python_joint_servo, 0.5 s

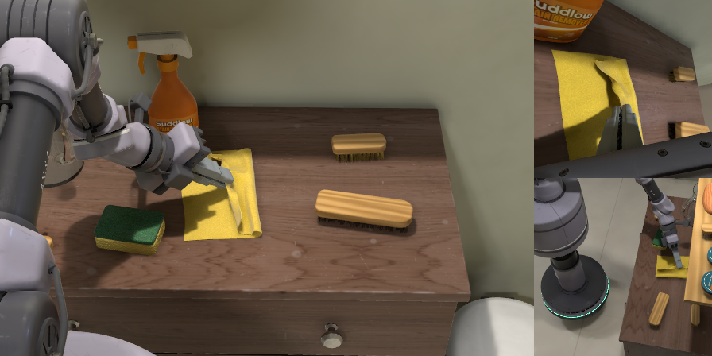R joints 44 72 84 -106 43 58, 353 -532 36, -14 -69 -71, -41 -61 68, 2. Torso joints 216. Camera -432 114 1028, 52 -49 -70, -69 -72 -1
arm.servo_j([0.772, 1.249, 1.458, -1.845, 0.748, 1.021])
arm.gripper.move(0.002)
torso.move(0.216)

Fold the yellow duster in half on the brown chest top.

arm.servo_j([0.784, 1.194, 1.523, -1.835, 0.598, 1.056])
arm.gripper.move(0.003)
